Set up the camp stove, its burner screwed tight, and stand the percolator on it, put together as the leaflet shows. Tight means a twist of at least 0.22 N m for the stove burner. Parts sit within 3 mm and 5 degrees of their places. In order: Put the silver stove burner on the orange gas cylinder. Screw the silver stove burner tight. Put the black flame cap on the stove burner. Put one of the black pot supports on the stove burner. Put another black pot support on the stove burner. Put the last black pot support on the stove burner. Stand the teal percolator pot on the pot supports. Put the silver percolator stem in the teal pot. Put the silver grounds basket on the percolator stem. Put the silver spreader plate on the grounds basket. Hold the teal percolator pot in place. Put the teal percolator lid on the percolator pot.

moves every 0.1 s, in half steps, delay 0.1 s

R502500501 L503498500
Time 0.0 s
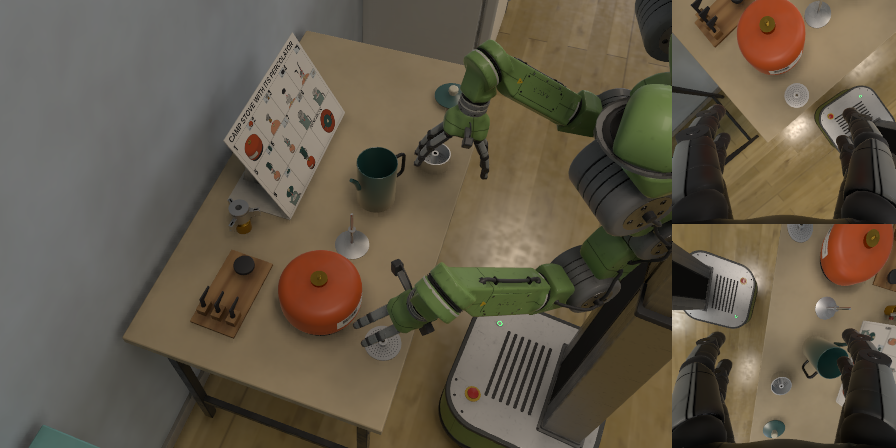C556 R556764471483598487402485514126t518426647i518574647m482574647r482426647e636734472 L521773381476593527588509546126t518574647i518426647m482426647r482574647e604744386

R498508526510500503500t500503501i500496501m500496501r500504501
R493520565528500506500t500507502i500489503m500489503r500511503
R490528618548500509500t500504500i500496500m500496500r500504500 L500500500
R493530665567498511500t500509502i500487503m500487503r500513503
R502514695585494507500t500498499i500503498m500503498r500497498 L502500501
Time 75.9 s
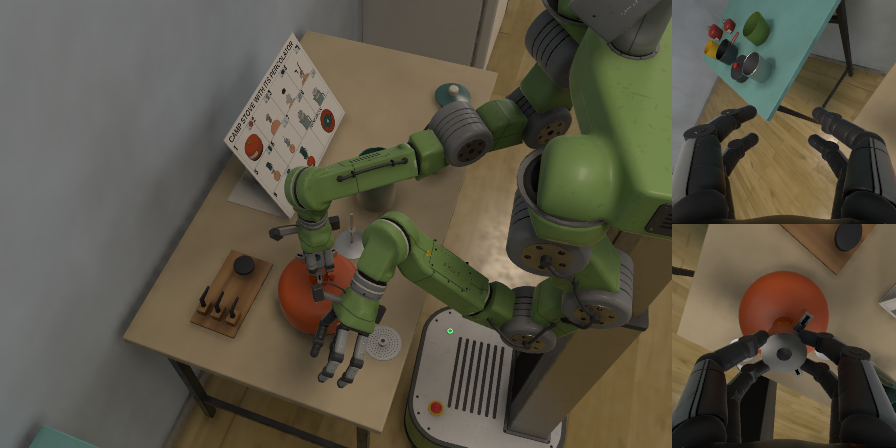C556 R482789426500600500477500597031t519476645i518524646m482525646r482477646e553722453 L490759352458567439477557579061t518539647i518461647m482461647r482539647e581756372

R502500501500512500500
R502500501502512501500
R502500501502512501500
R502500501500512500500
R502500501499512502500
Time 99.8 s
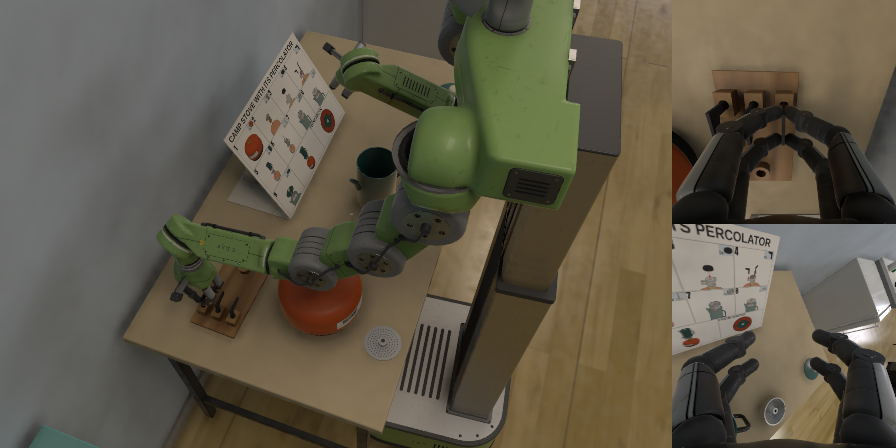C556 R502762543493567574559443557063t518461647i518540647m482539646r482461646e579741479 L412828425500600500407500537001t518507648i518491648m482491648r482508648e485753403

Lt500475484i500536475m500536475r500464474
Lt500473482i500538472m500538472r500462471
L502494501t500474483i500537473r500463473
L502476501
L503456502t500475484m500537473
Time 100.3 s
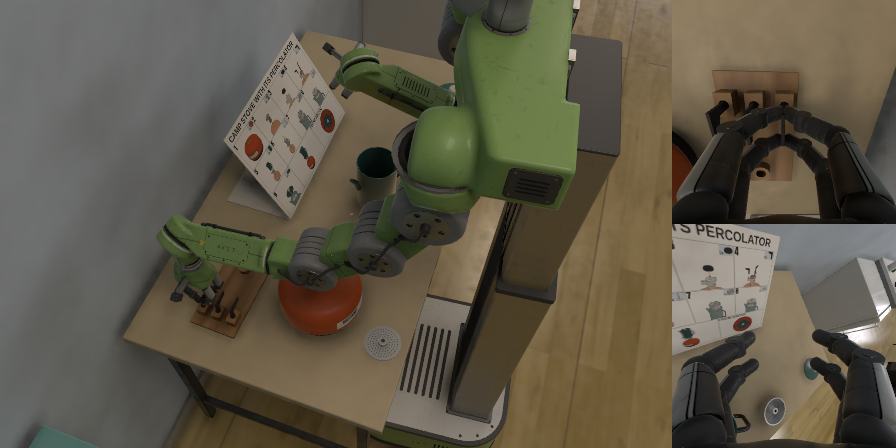C556 R502762543493567574559443557063t518461647i518540647m482539646r482461646e579741479 L412827425500600500407500537000t518505646i518492646m482493646r482506646e485753403

L503446502500500503500
L505444504502502507500
L504432508505504516500
L506420512509508527500
L509410514512510537500
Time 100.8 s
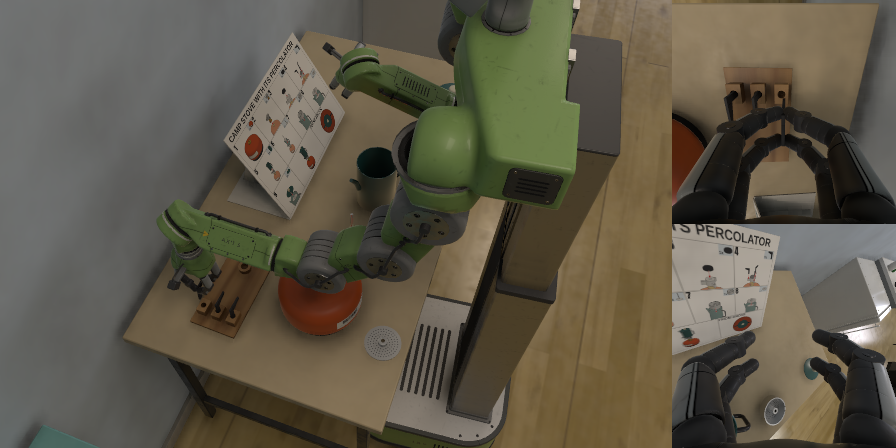C556 R502762543493567574559443557063t518461647i518540647m482539646r482461646e579741479 L412812426490599503409490539000t518505646i518492646m482493646r482506646e493756401

L512402517514510541500
L512398517513510542500
L509400517513510542500
L508408516511508541500
L506418515509508537500
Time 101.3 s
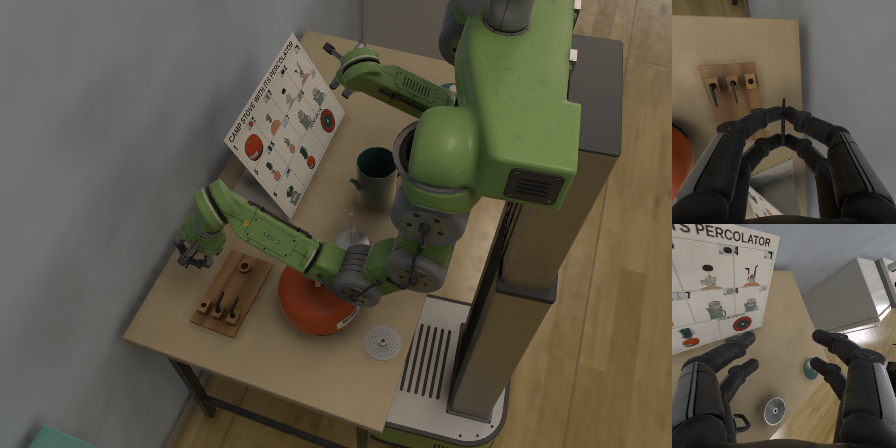C556 R502762543493567574559443557063t518461647i518540647m482539646r482461646e578741479 L413785431455588517424452543000t518505646i518492646m482493646r482506646e510762397

L506436512507506528500
L504456508505504519500
L502478504504502511500
hold
L501498498
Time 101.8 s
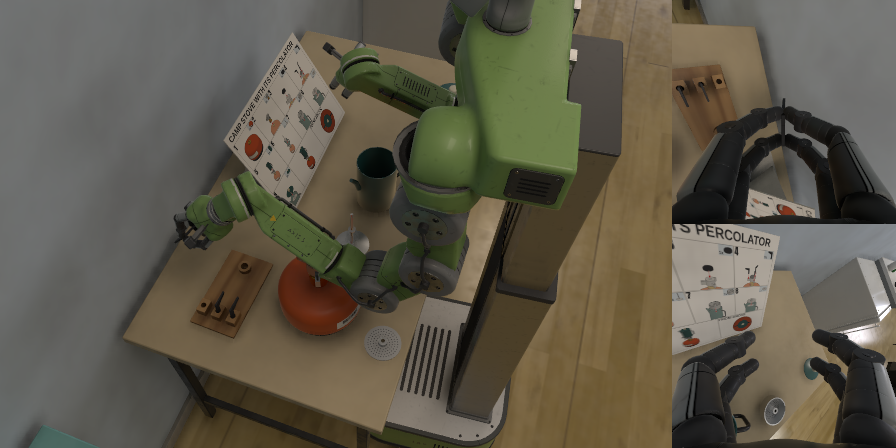C556 R502762543493567574559443557063t518461647i518540647m482539646r482461646e578741479 L414773434440577523436437543000t518505646i518492646m482493646r482506646e514763395

hold
hold
B495501500
B485502500
B473502499
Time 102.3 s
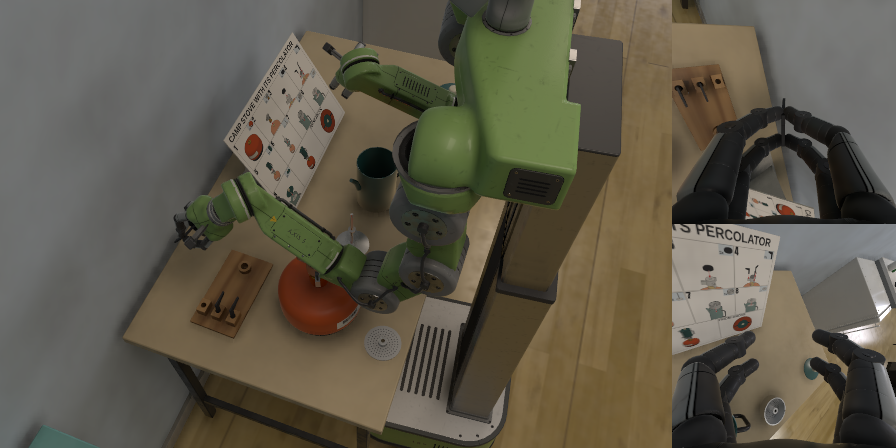C556 R502762543493567574559443557063t518461647i518540647m482539646r482461646e581741478 L414773433440577523436437543000t518505646i518492646m482493646r482506646e517763394

B462503499
L512492497 B453504499
L508494499499500502500 B446505499
B440506499
B436507499
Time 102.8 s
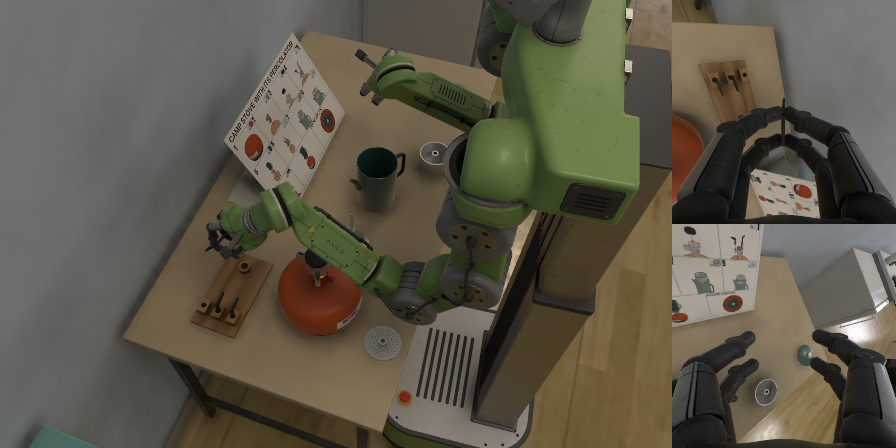C556 R526761535493567574560443557063t518461647i518540647m482539646r482461646e606741469 L438773426440577523436437544000t518505646i518492646m482493646r482506646e541763386

B434506499
B434506499
B435506499
B439506499
B445505499
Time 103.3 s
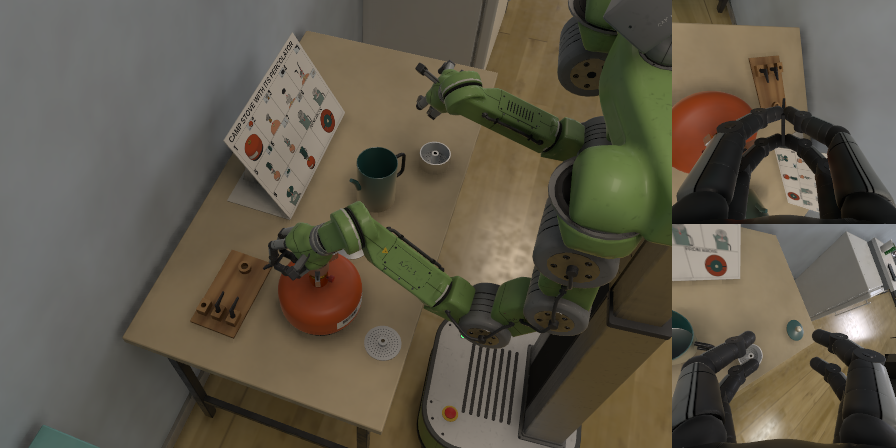C556 R559761522493567574560443557063t518461647i518540647m482539646r482461646e638741457 L470773414440577523436437544000t518505646i518492646m482493646r482506646e573763374

B453505499
B461504499
L494504501 B472503500
B483501500
hold
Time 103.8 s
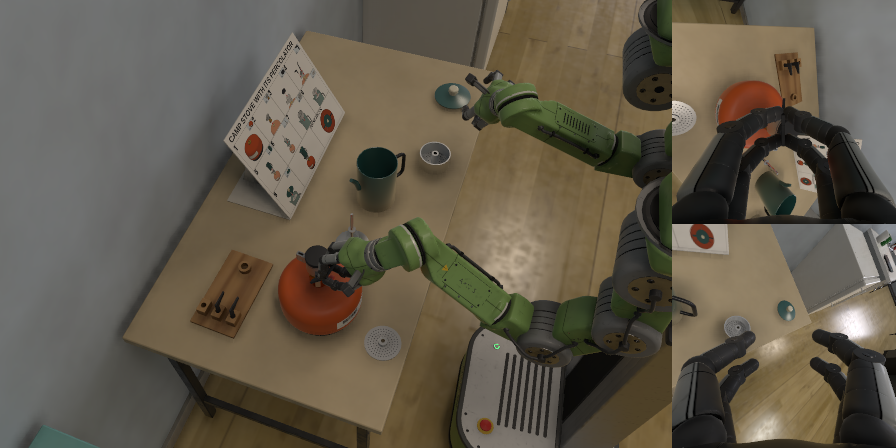C556 R579761515493567574560443556063t518461647i518540647m482539646r482461646e654741451 L490772407440576523437437544000t518505646i518492646m482493646r482506646e589763368

hold
hold
hold
hold
hold
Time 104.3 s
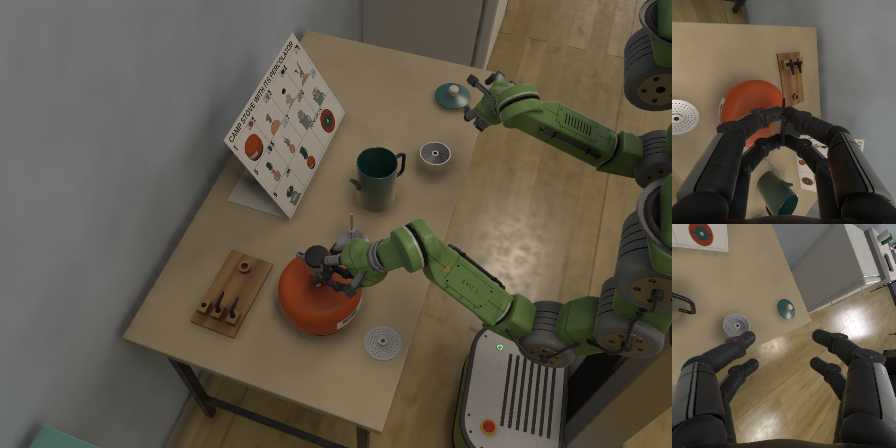C556 R579762515493567574560443557063t518461647i518540647m482539646r482461646e656741451 L490773407440577523436437544000t518505646i518492646m482493646r482506646e591763368

L508490513491508488500
L507484533481516475500
L507480550473524462500
L508478559468530453500
L510478566469536449500
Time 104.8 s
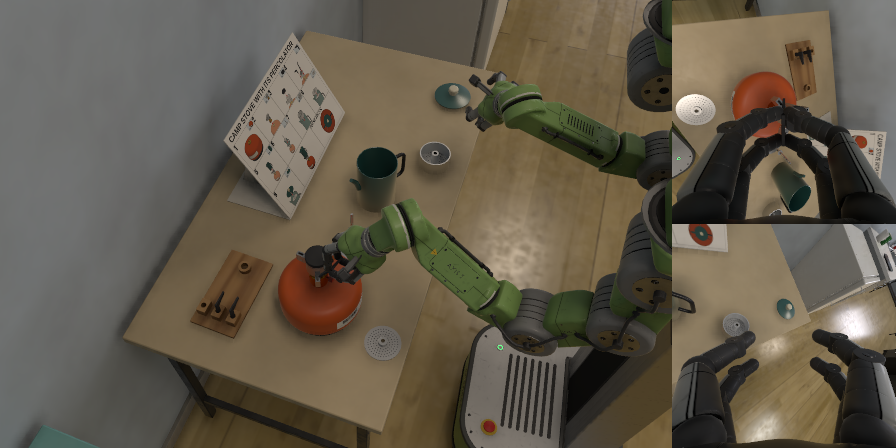C556 R580762515493567574560443556063t518461647i518540647m482539646r482461646e656741451 L493771414460590517433458561000t518505646i518492646m482493646r482506646e574753377

L512484567472538448500
L512498557479534454500
L512516544486528462500e451424541
Re498502499 L509536524493516477500e476464522
L505544506e495502506
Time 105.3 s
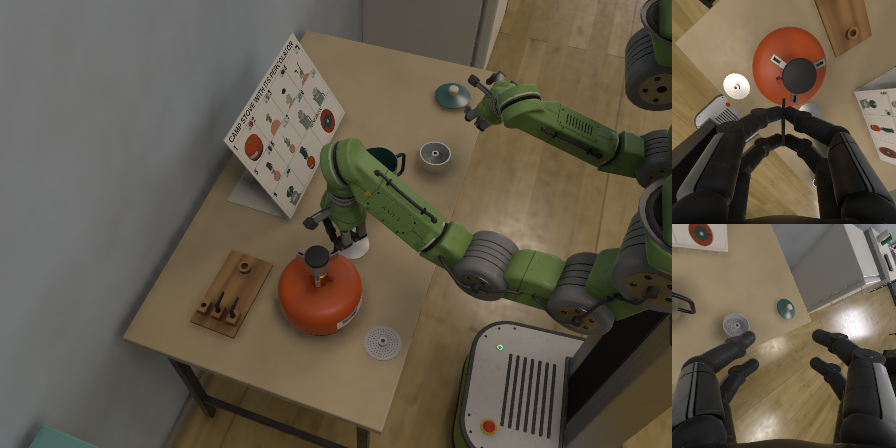C556 R580761515493567574560443556063t518461647i518540647m482539646r482461646e656740451 L496771429502600503446499584000t518505646i518492646m482493646r482506646e558732390

L504536498
L501508498502500501500
hold
hold
L492502507
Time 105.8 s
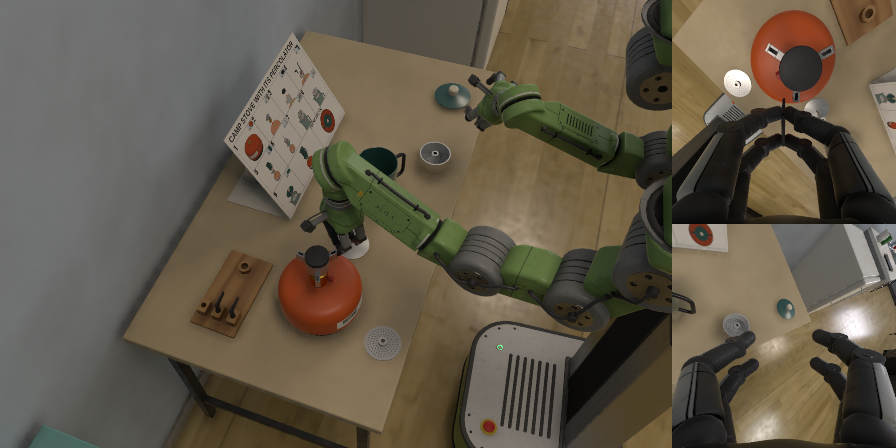C556 R580762515493567574560443557063t518461647i518540647m482539646r482461646e656742451 L497777429504600503446500584000t518505646i518492646m482493646r482506646e559734390

L485504516499502502500
L484508518
L488510513499502502500
L494506505
hold
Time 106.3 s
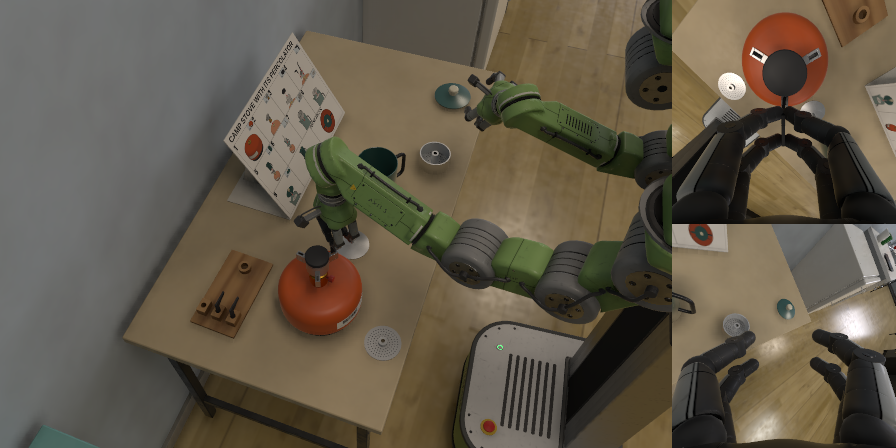C556 R579762515493567574560443557063t518461647i518540647m482539646r482461646e656742451 L493779433504600501448501585000t518505646i518492646m482493646r482506646e556733393

hold
hold
hold
L503504500500502500500
L502508501500502497500
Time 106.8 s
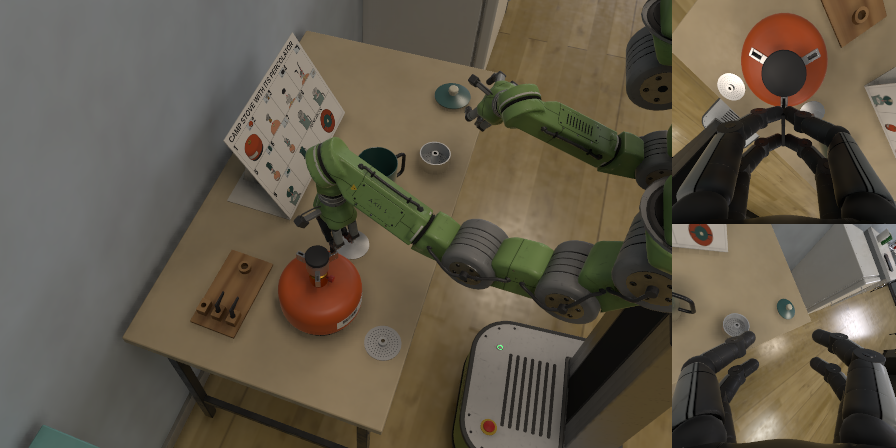C556 R580762515493567574560443557063t518461647i518540647m482539646r482461646e656742451 L493779433503600501448500585000t518505646i518492646m482493646r482506646e556733393

L503508500
L501508498
L502510497
L501510498
L504510498
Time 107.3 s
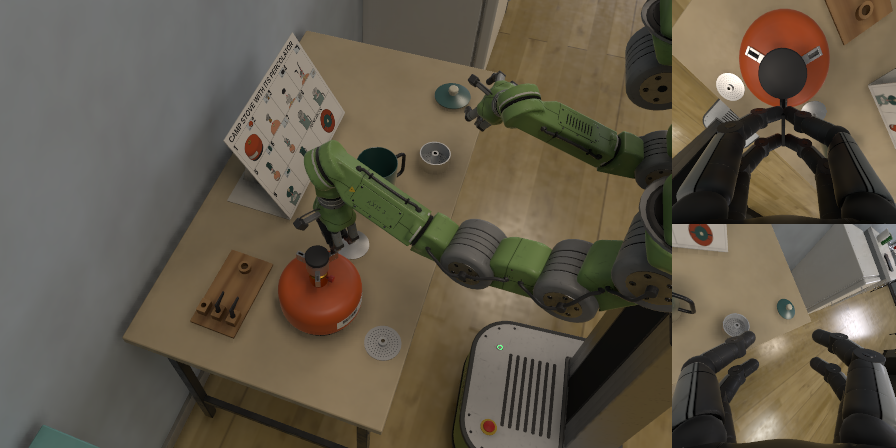C556 R580762515493567574560443557063t518461647i518540647m482539646r482461646e656742451 L493782433504600501448501586000t518505646i518492646m482493646r482506646e555734393

L503510500
L501510498
L501508498
hold
hold
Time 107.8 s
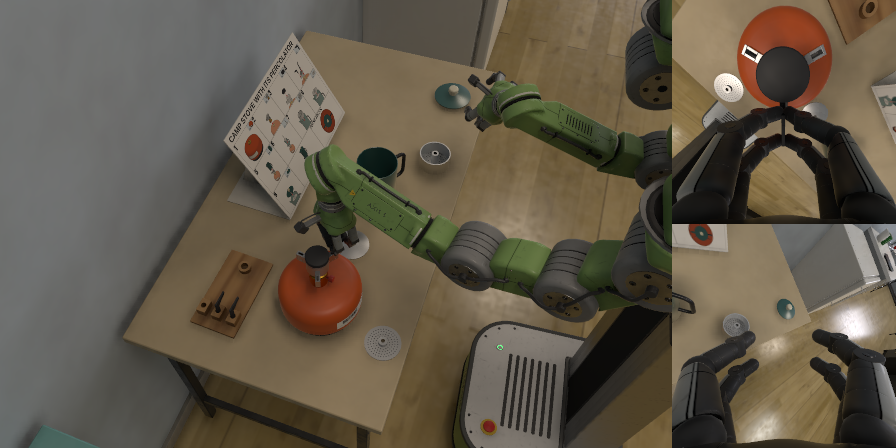C556 R580762515493567574560443557063t518461647i518540647m482539646r482461646e656742451 L493785433504600501448501586000t518505646i518492646m482493646r482506646e556735393

hold
L501500498t500487493i500521489m500521489r500480489
Lt500501500i500501500m500501500r500499500
Li500499500m500499500r500501500
Lt500501500i500499500m500499500r500501500
Lt500501499i500499499m500499499r500501499
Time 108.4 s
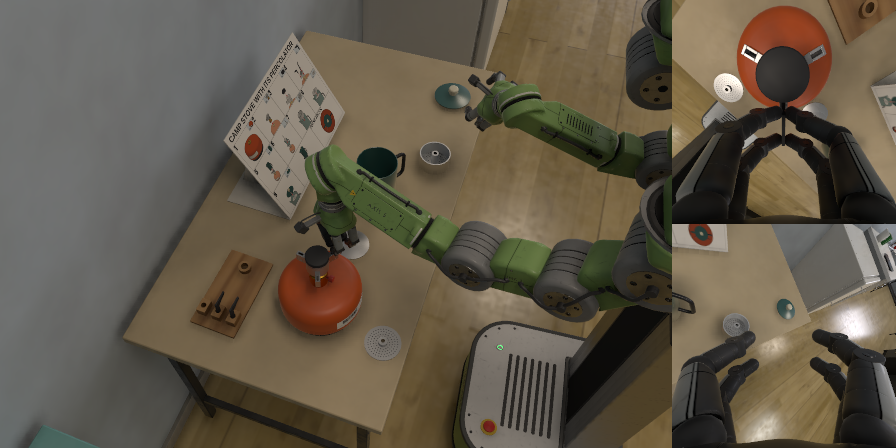C556 R580762515493567574560443557063t518461647i518540647m482539646r482461646e656742451 L493785433504600501448501586002t518508646i518490646m482491647r482509647e555735393

Lt500502499i500498499m500498499r500502499
Lt500506500i500495500m500495500r500506500
Li500494500
Li500497501
hold
hold
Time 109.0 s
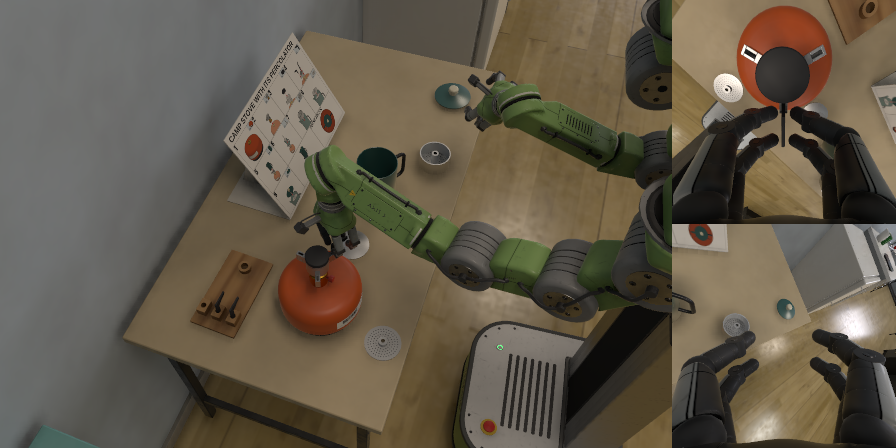C556 R580762515493567574560443557063t518461647i518540647m482539646r482461646e656742451 L493785433504600501448501586013t518514646i518485647m482486647r482515647e556735393

hold
L502472497
L504450495500498503500
L505448481505492514500
L508460466509484522500t500501501m500499500
L511476446515474534500
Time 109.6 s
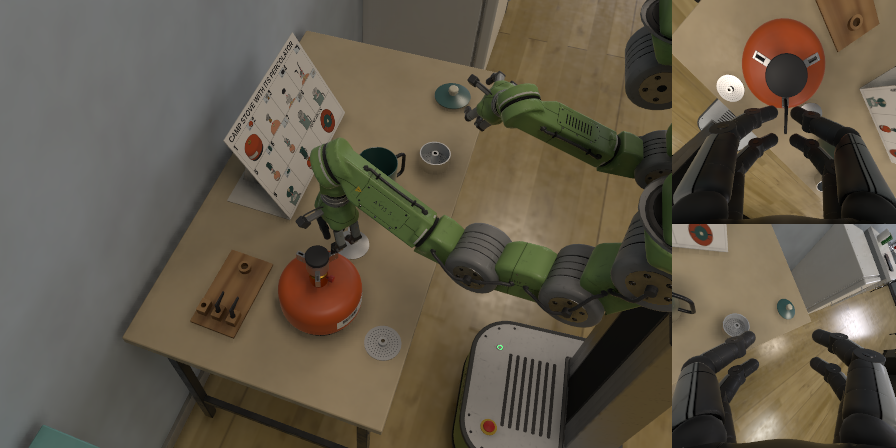C556 R580762515493567574560443557063t518461647i518540647m482539646r482461646e656742451 L493776430495600505444493582013t518515646i518485647m482485647r482515647e560737389

L512490431520468543500t500501500i500499500r500501500
L512496424525468544500m500499500
L511496426527468543500t500501500r500501500
L509498432527470541500
L509498439525474537500
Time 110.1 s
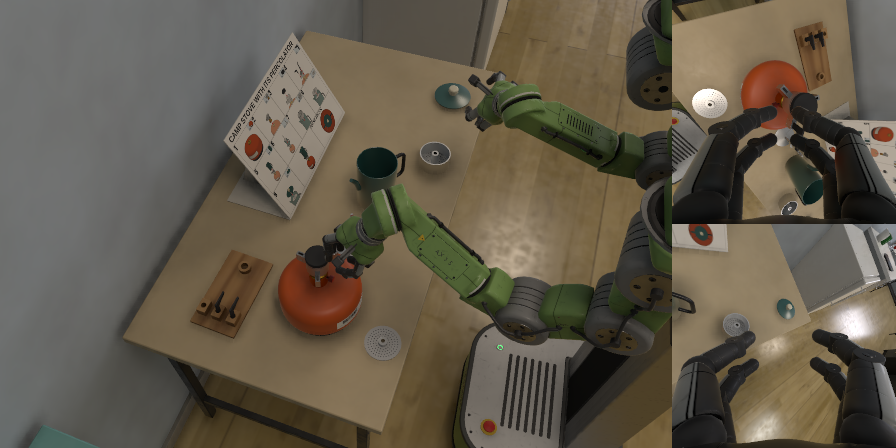C556 R580762515493567574560443556063t518461647i518540647m482539646r482461646e656742451 L495773412455587519433453558016t518516647i518484647m482484647r482516647e584756372

L508498453521480529500
L505498466515488519500
L503498482509494512500
hold
L500500500
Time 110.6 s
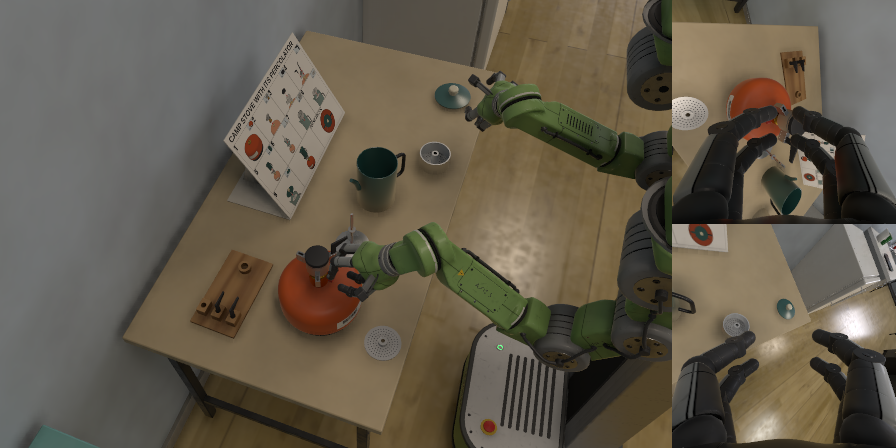C556 R580762515493567574560443556063t518461647i518540647m482539646r482461646e655742451 L496773405440576524437436544016t518516647i518484647m482484647r482516647e596761365

hold
hold
hold
B502500500
B508499500
B517498500
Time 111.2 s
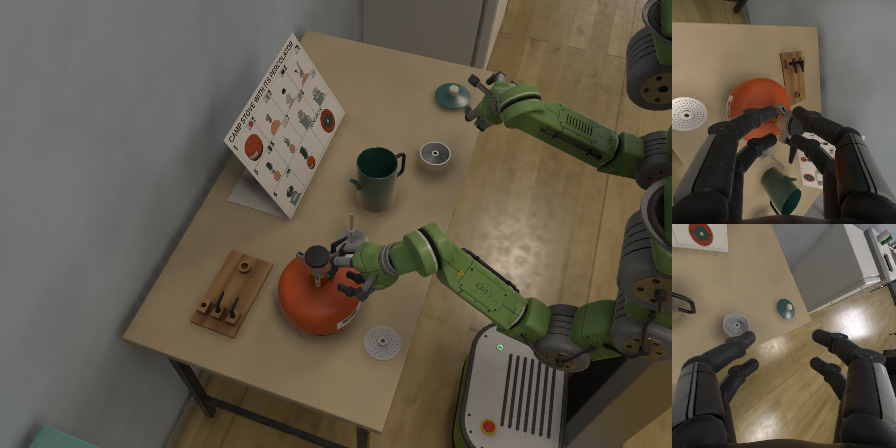C556 R579761515493567574560443556063t518461647i518540647m482539646r482461646e654742451 L495773405440576524437436544016t518516647i518484647m482484647r482516647e595762366

B527498500
B535497500
B542496500
B548496500
B553496500
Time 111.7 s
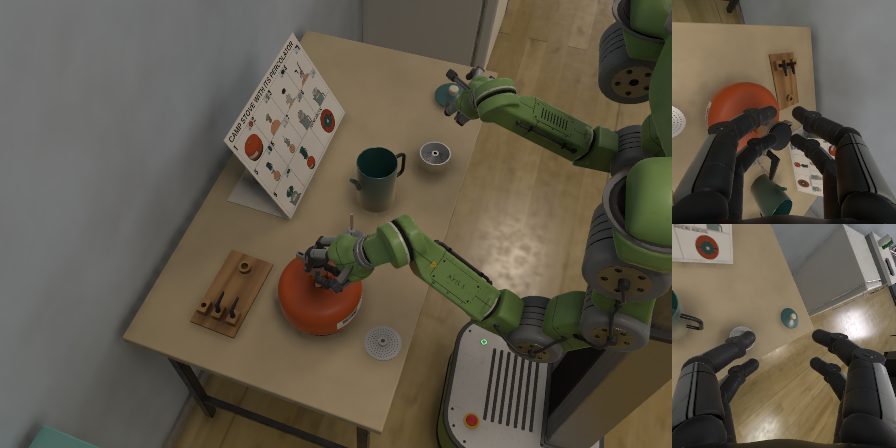C556 R563761521493567574560443556063t518461647i518540647m482539646r482461646e636742458 L479773411440576524437436544016t518516647i518484647m482484647r482516647e577762373

B556495500
B559495500
B560495500
B560495500
B558495500
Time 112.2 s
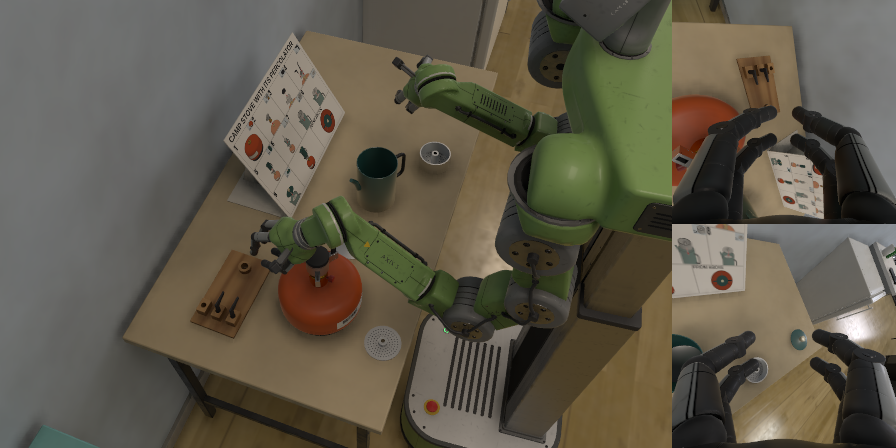C556 R534762532493567574560443557063t518461647i518540647m482539646r482461646e607742469 L449773422440576524437436544016t518516647i518484647m482484647r482516647e547761383

B554495500
B549495500
B543496500
B537497500
B529497500
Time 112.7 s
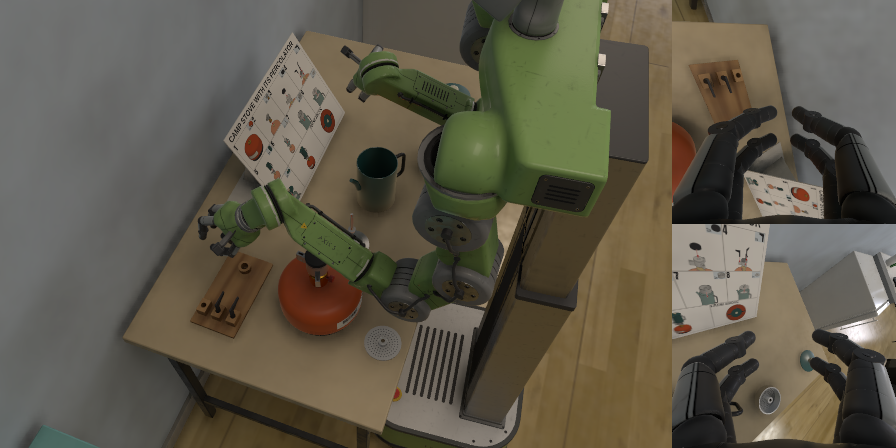C556 R508762541493567574560443557063t518461647i518540647m482539646r482461646e583742477 L424773431440576523437437544016t518516647i518484647m482484647r482516647e524762392

B521498500
B512499500
hold
hold
hold
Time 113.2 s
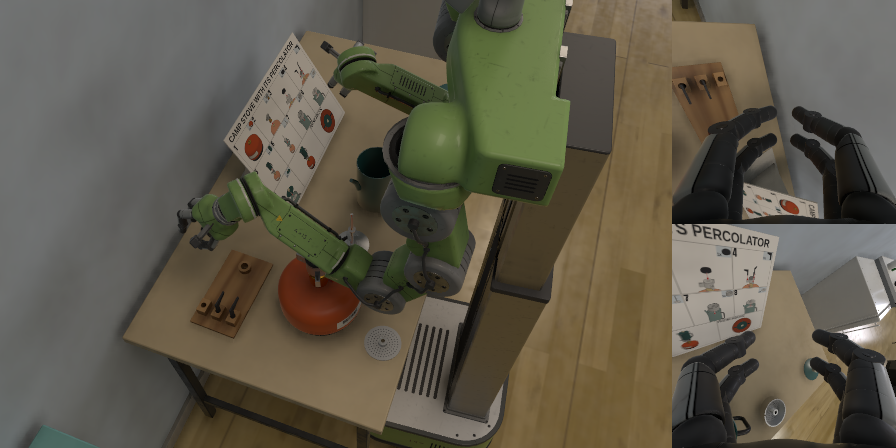C556 R501762544493567574560443557063t518461647i518540647m482539646r482461646e578742479 L417773434440576523437437544016t518516647i518484647m482484647r482516647e518762394

hold
hold
hold
hold
hold
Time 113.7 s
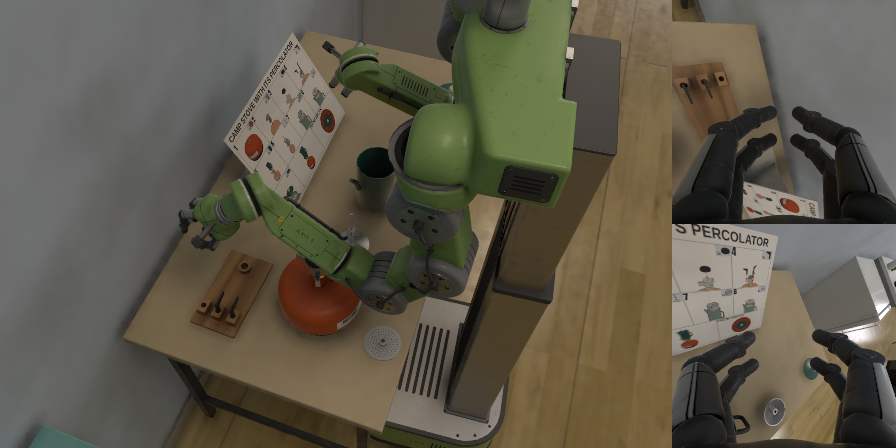C556 R501762544493567574560443557063t518461647i518540647m482539646r482461646e577742480 L417773434440576523437437544016t518516647i518484647m482484647r482516647e518761394

hold
L505516494499498492500
L504538488496496482500i500499500m500499500r500501500
L503558482493494472500
L504572478491492466500
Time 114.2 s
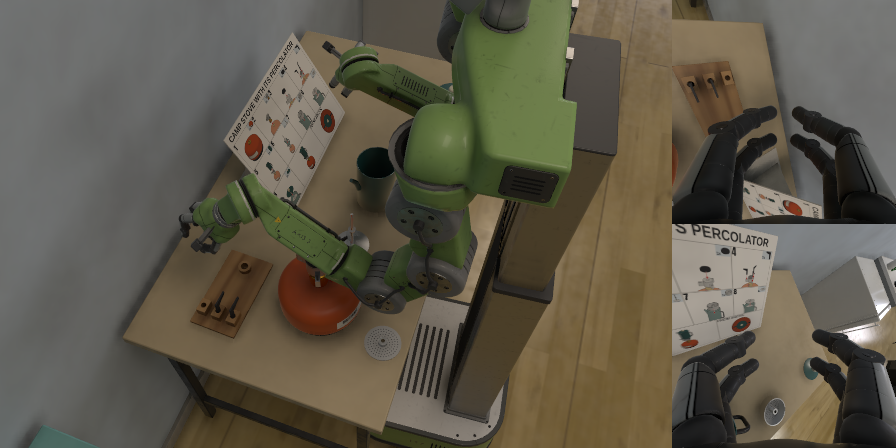C556 R502762544493567574560443556063t518461647i518540647m482539646r482461646e577742480 L418777433444580522432441544016t518516647i518484647m482484647r482516647e517761395

L505580476489492462500
L507582475490492460500
L506584472489490459500
L507582475487490460500t500501500
L505576476487492465500
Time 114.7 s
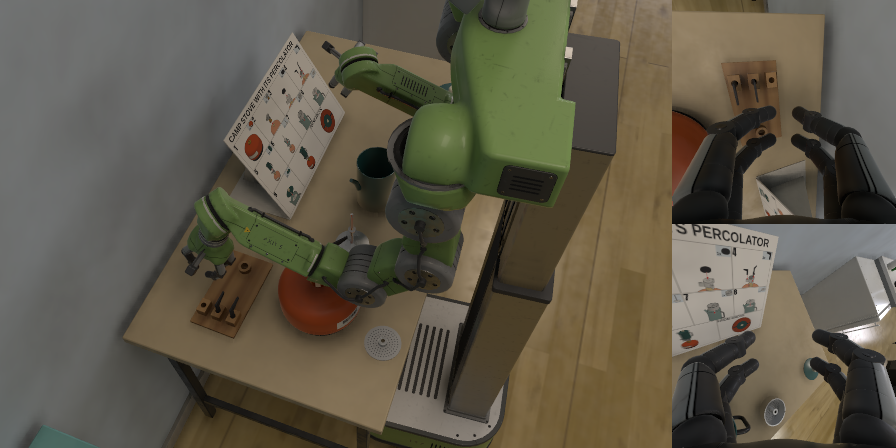C556 R501762544493567574560443557063t518461647i518540647m482539646r482461646e577742480 L419799426474596510414472542017t518516647i518483647m482483647r482517647e506759397

L506566479489492472500
L505548484491494478500
L504530491494496485500
L504514495
L502504497
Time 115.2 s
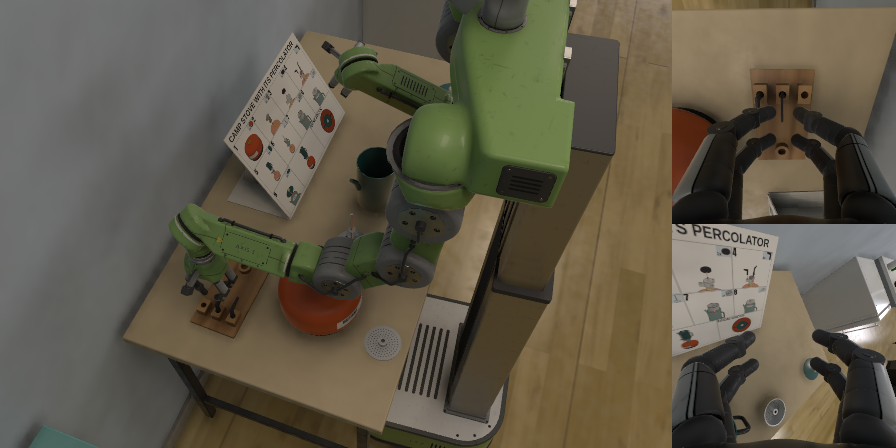C556 R501762544493567574560443557063t518461647i518540647m482539646r482461646e577742480 L421815421500600500407500538018t518517647i518483647m482483647r482517647e496756400

L501500498500500500500
hold
hold
L502526501
L502554501500502500500t500499500i500501500m500501500r500499500
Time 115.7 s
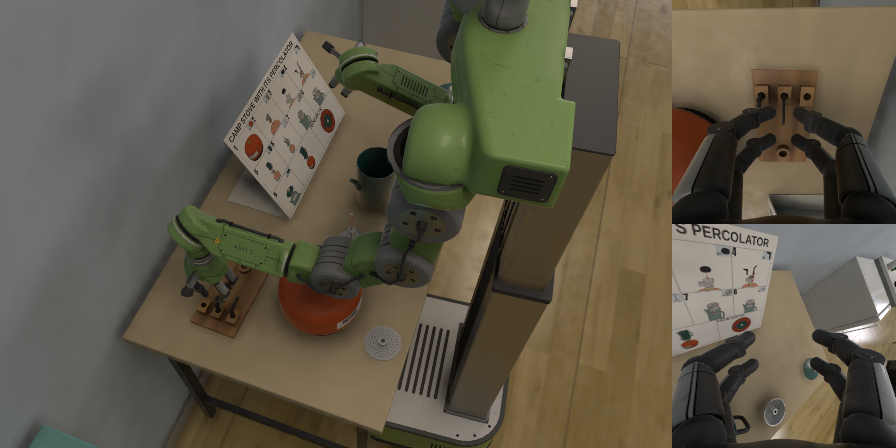C556 R501762544493567574560443557063t518461647i518540647m482539646r482461646e577742480 L421816421500600500407500538018t518517647i518483647m482483647r482517647e495756400

L503560500
L501548498
L501528498
hold
L503500500
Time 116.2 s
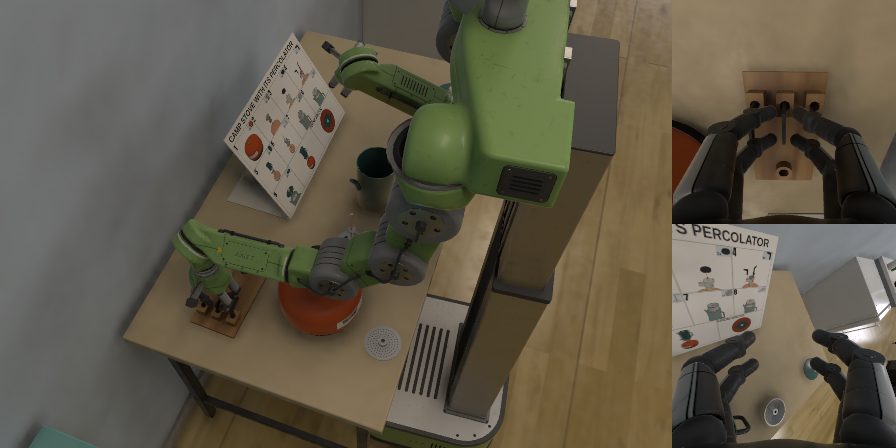C556 R501762544493567574560443557063t518461647i518540647m482539646r482461646e577742480 L421828421500600500408500538016t518516647i518484647m482484647r482516647e495757400

Lt500497500i500503500m500503500r500497500
Lt500494500i500505500m500505500r500495500
Li500505500m500505500r500495500
Lt500494500i500506500m500505500r500494500
Lt500494500i500506500m500505500r500494500
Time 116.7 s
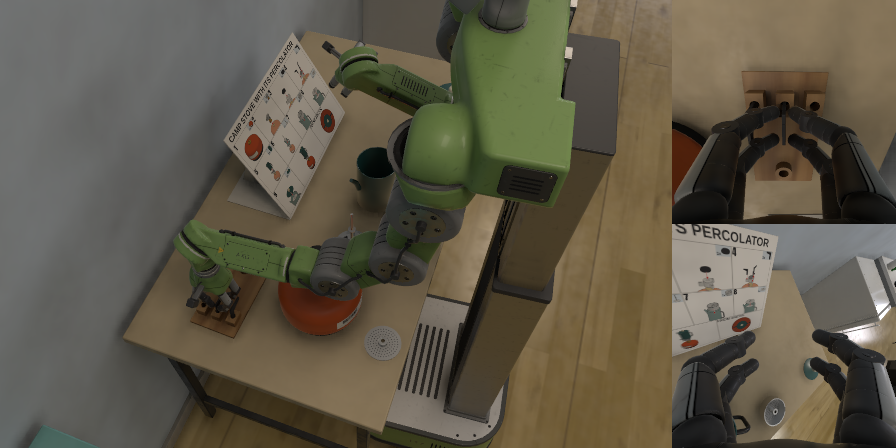C556 R501762544493567574560443557063t518461647i518540647m482539646r482461646e577742480 L421828421500600500408500538007t518511647i518488647m482488647r482512647e495757400

Lt500494500i500506500m500505500r500494500
Lt500499500i500501500m500506500r500498500
Lt500489494i500517491m500516492r500484492
Lt500479487i500531480m500529481r500470481
Lt500472481i500540470m500538471r500461470
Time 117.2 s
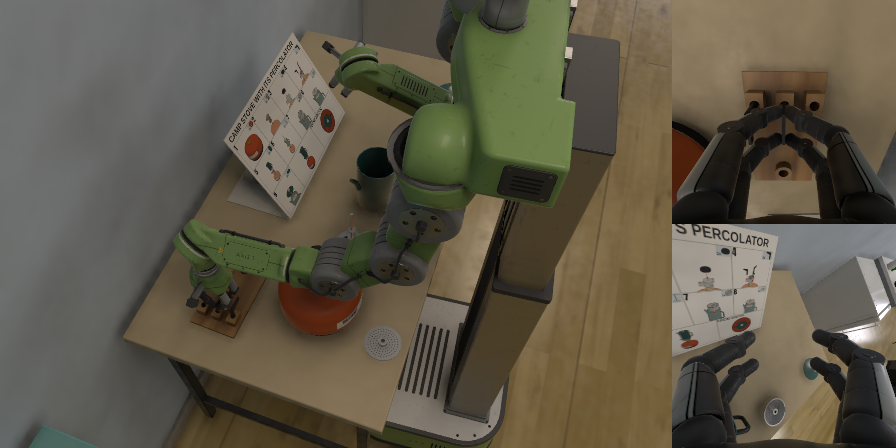C556 R501762544493567574560443557063t518461647i518540647m482539646r482461646e577742480 L421828421500600500408500538000t518507647i518492647m482493647r482508647e495757400

Li500539472m500537473r500462472
Lm500536474
Lt500474483r500463473
hold
hold
L502478501
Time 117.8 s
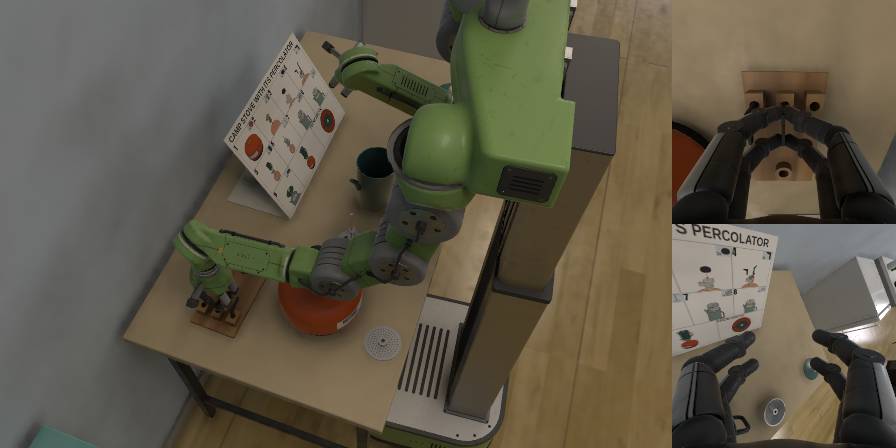C556 R501762544493567574560443556063t518461647i518540647m482539646r482461646e577742480 L421828421500600500408500538000t518506646i518492646m482493646r482507646e495757400

L502456501
L502446504500498503500
L502448507502494504500
L499442512506486512500
L495434516511476521500
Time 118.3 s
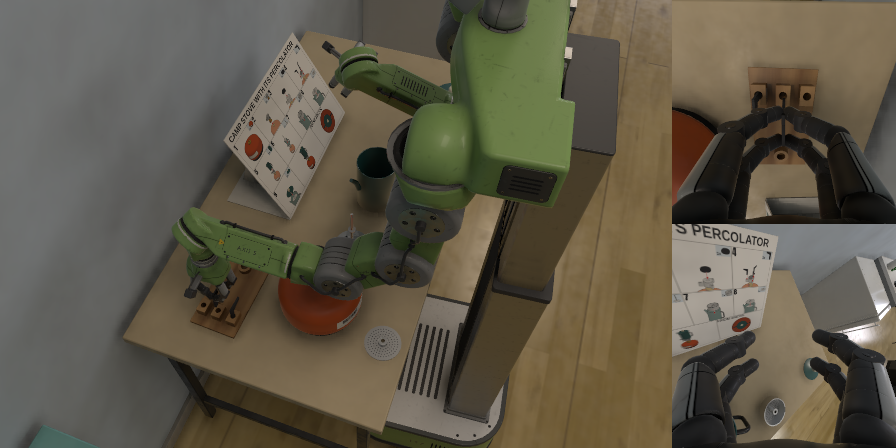C556 R501762544493567574560443556063t518461647i518540647m482539646r482461646e577742480 L421815423495600502406494533000t519505646i518492646m482493646r482507646e498757399

L494426521515468526500
L493420525521464529500
L492416527524462531500
L491416528525462529500
L491416528528464529500
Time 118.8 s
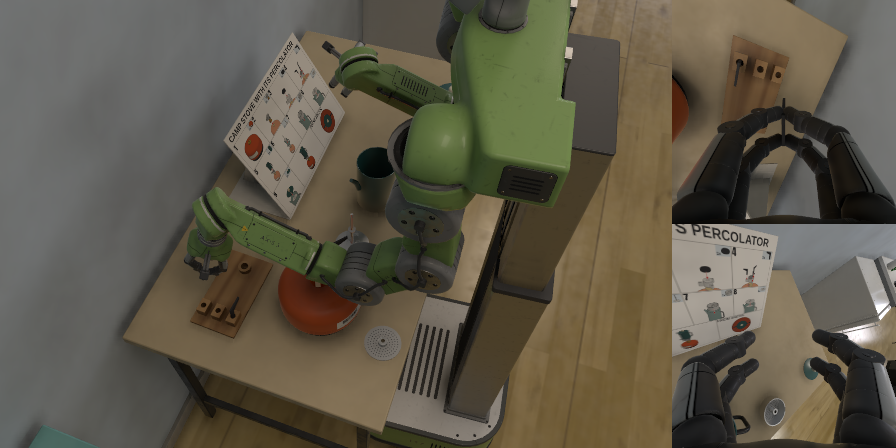C556 R502762544493567574560443556063t518461647i518540647m482539646r482461646e577742480 L418794430466593514406466498000t519505646i518492646m482493646r482507646e509758397

L492420527531466529500
L495426524529468525500
L494434521527474521500
L495450516524482515500
L497466510517488511500
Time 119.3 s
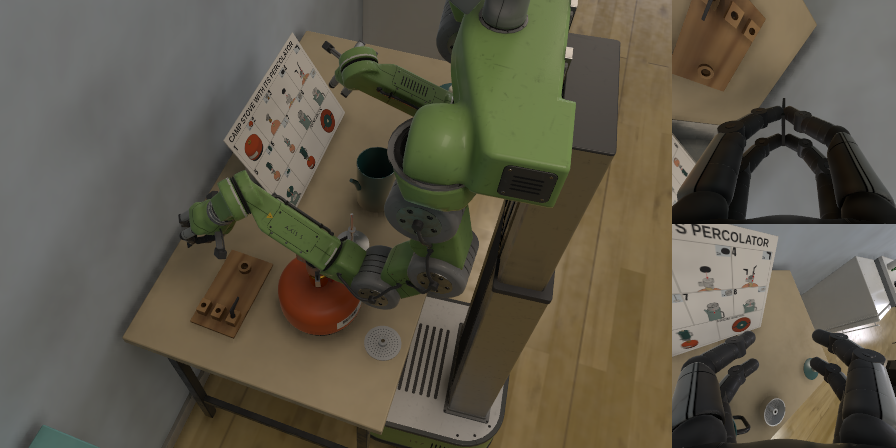C556 R501762544493567574560443556063t518461647i518540647m482539646r482461646e577742480 L415775436443579524420453464000t519505646i518492646m482493646r482507646e515759396

L499484504508494506500
hold
hold
hold
L503498500 B494501500
B482501500
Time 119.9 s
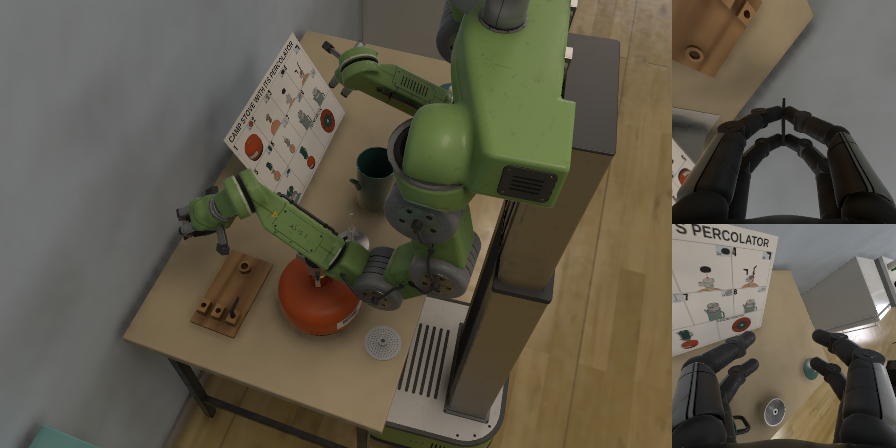C556 R501762544493567574560443557063t518461647i518540647m482539646r482461646e577742480 L414773437440576525422452460000t519505646i518492646m482493646r482507646e516759395

B469502500
B458503500
B449505500
B442505501
B438505501
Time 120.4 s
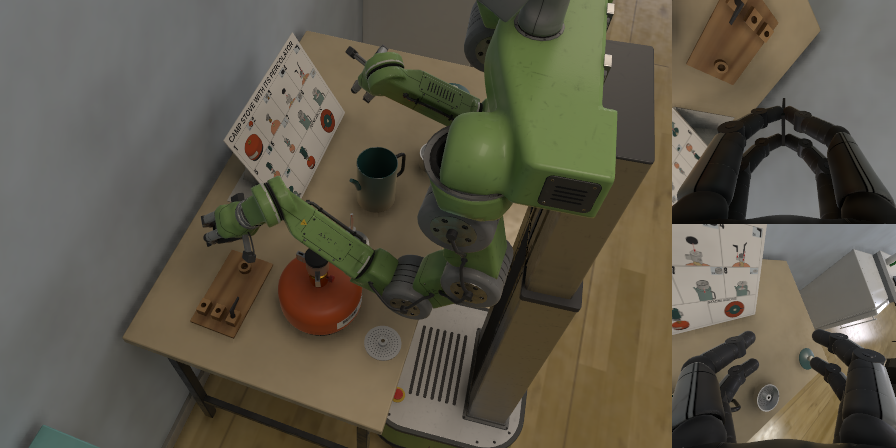C556 R518762538493567574560443557063t518461647i518540647m482539646r482461646e595741473 L431773431440576525422452460000t519505646i518492646m482493646r482507646e533759389

B437505501
B438505500
B443505500
B449504500
B458503500
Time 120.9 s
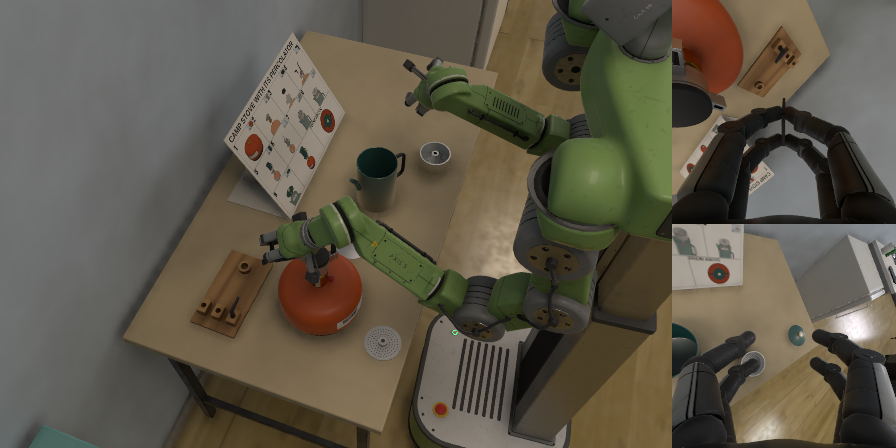C556 R552761526493567574560443557063t518461647i518540647m482539646r482461646e629742461 L465773419440576525422452460000t519505646i518492646m482493646r482507646e568759376

B469502500
B481502500
hold
hold
hold
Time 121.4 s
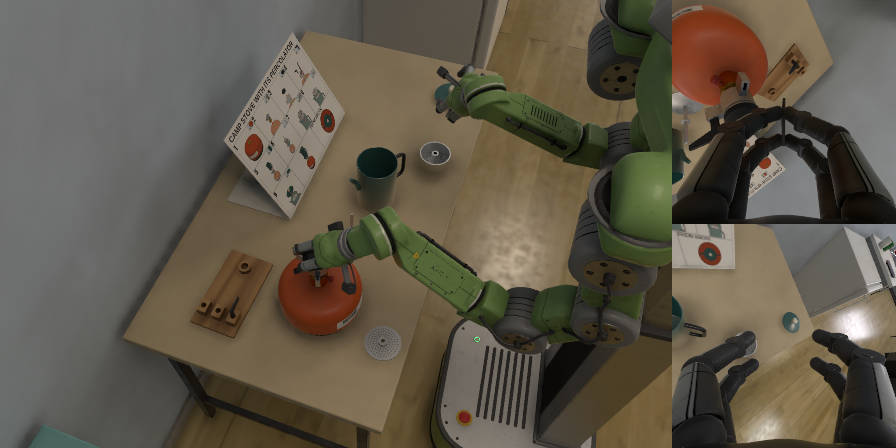C556 R563761521493567574560443557063t518461647i518540647m482539646r482461646e638742458 L477773414440576525422452460000t519505646i518492646m482493646r482507646e577759373

hold
hold
hold
L500492507504488485500
L488490519506476469500
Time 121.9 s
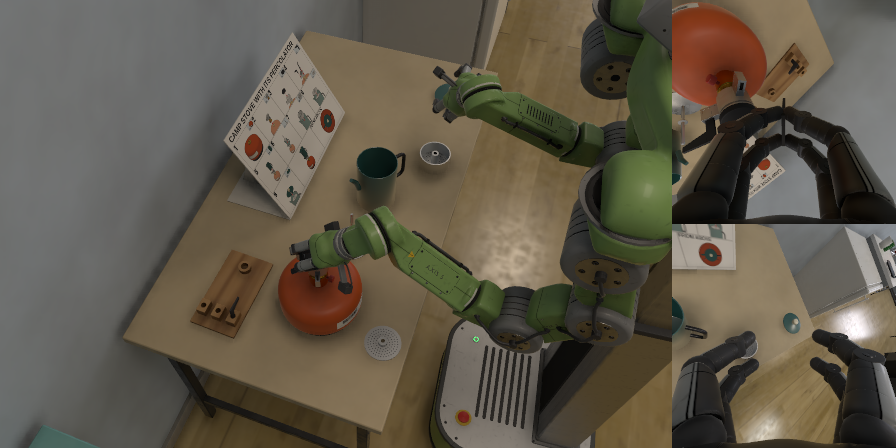C556 R562761522493567574560443557063t518461647i518540647m482539646r482461646e638742458 L476773415441577524422453459000t519505646i518492646m482493646r482507646e575758374

L477488530507462455500
L472486537507452445500
L471480541503444440500
L473478539499442442500
L479490534495446451500
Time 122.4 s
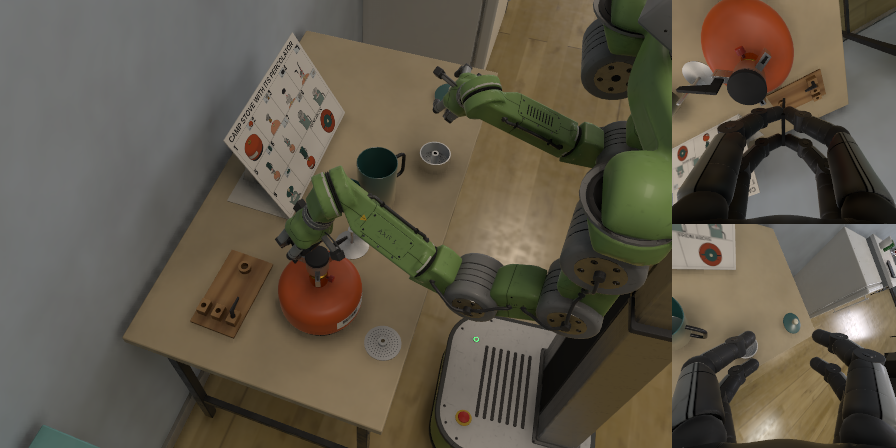C556 R562762522493567574560443557063t518461647i518540647m482539646r482461646e638742458 L470770424474596511433490427000t519505646i518492646m482493646r482507646e547737388

L486510525492456461500
L495532514494474478500
L500544503
L502534497
hold
